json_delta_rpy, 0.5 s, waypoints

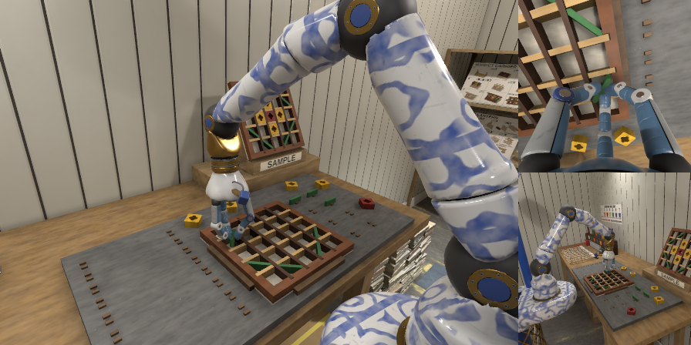R 475 159 61, -15 -1 -99, 55 83 -9, 4, tips 0 -14 147, 7 4 144, -5 4 145. Base. Camera -33 403 452, 78 -48 -39, -51 -86 4

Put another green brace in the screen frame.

{"arm": {"position": {"x": 0.1, "y": 0.8, "z": -3.4}, "rotation": {"roll": -2.9, "pitch": -4.1, "yaw": 0.1}, "grip": 0.00, "thumb": {"thumb_x": 0.0, "thumb_y": 16.0, "thumb_z": -9.0}, "index": {"index_x": -3.5, "index_y": -9.8, "index_z": -4.6}, "middle": {"middle_x": 4.0, "middle_y": -12.0, "middle_z": -5.0}}}
